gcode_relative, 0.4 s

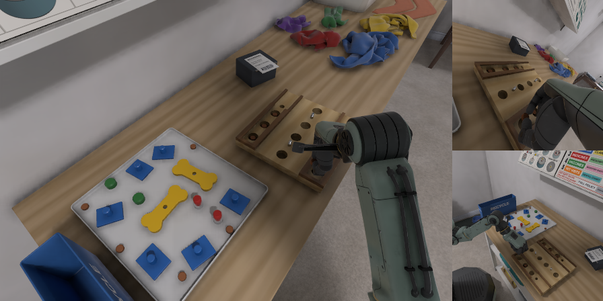R 472 -301 76, 1 1 -100, 55 -83 0, 3, tips 22 39 129, 24 69 131, 8 53 83, -13 49 74. Base. Camera 362 101 573, 47 -42 -78, -69 -72 -3

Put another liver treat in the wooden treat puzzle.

G91 G1 X-8.4 Y-18.7 Z-13.7 A0.4 B0.0 C-2.9 S0.0
